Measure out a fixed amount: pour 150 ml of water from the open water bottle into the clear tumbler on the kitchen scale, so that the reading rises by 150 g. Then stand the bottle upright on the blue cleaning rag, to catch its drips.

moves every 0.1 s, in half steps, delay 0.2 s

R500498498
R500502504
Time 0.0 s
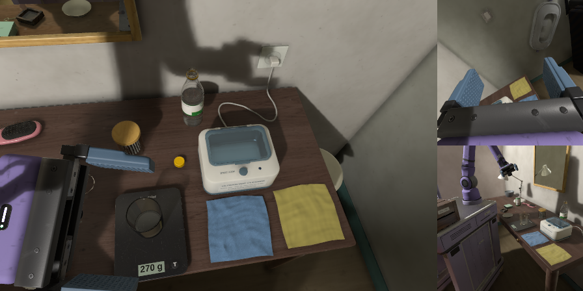C559 R487562264600507493491533406094e405474215

R499510512
R499520528498498502500
R496532549495494505500
R492544567493492505500
R489554580491492507500
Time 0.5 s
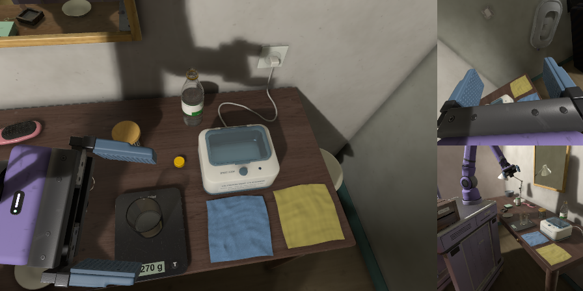C559 R487567271599508495492531405094e408476222

R486558584489490509500
R480558589487488510500
R476556589485486510500
R472556588483484512500e517534558
R470558588484484514500e517534554
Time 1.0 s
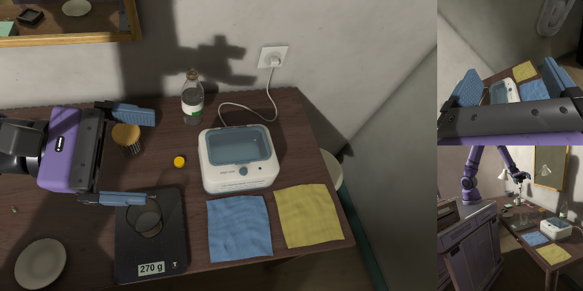C559 R482583295599516503500520402094e414485242

R472558586484484514500e513538555
R474560586485486512500e511542559
R480562583489490509500e514548563
R484564584493492507500
R488564584495492505500
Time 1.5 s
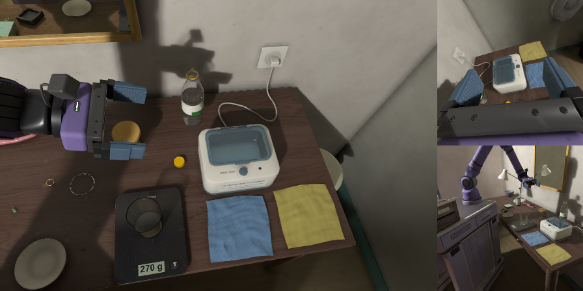C559 R475600319595528512510506401094e418496258

R490564582495494505500
R490564582496496502500
R492564582498496502500e511574561
R492566584498496502500e511578559
R496564581498496502500e507580556
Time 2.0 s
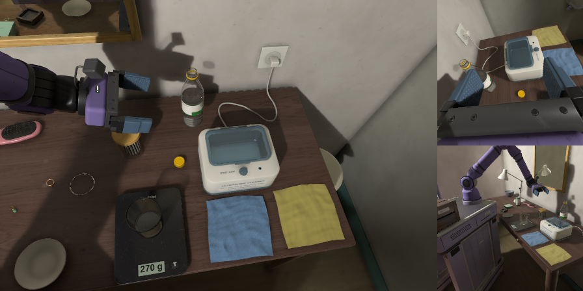C559 R472619343593532514515502401094e420515277

R496564581e502584554
R498564581e500588552
R498564581498498500500e500594548
R501558572
R503552562
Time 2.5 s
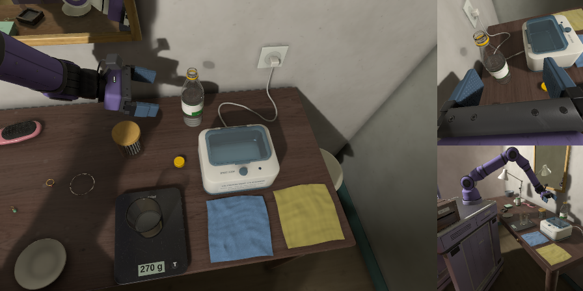C559 R471636363593534515516500401094e421534289

R505540546
R507524527
R506510513
hold
hold
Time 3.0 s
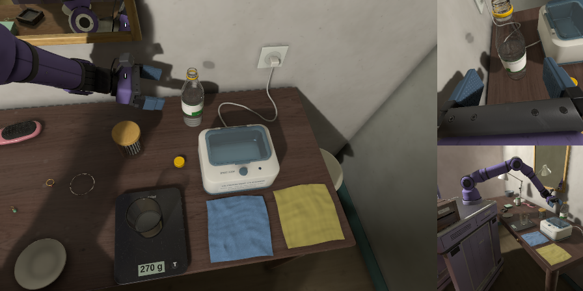C559 R472648377593534515516499401094e420554297

R502496496
hold
hold
R502494496
R501494494
R502494496
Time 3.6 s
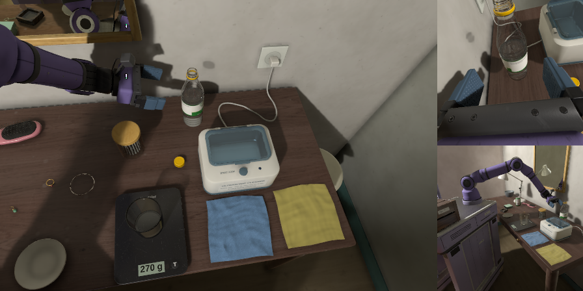C559 R473648377593534515517500401094e420554297

hold
hold
R506500497500500500481
R512504497
R522512497
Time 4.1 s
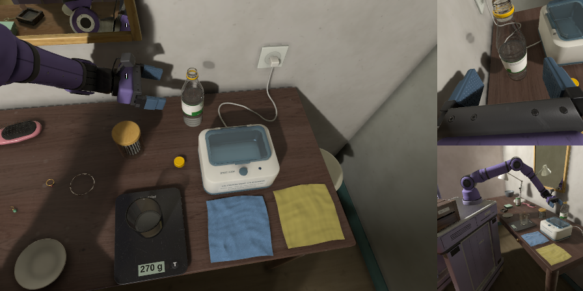C559 R473648376593534515517500401087e421554297

R532518500
R545524503
R553528504e532538500
R555528504
R553526506
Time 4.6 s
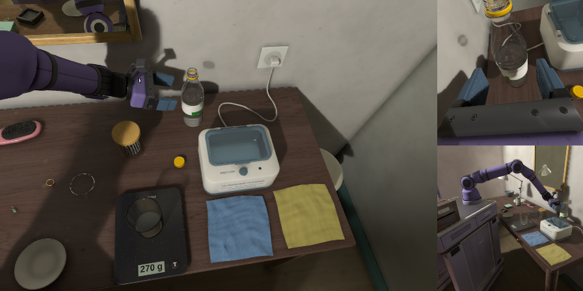C559 R481653377593534515516500401075e423558298

R545520507
R537514504
R524508501
R516504500
hold
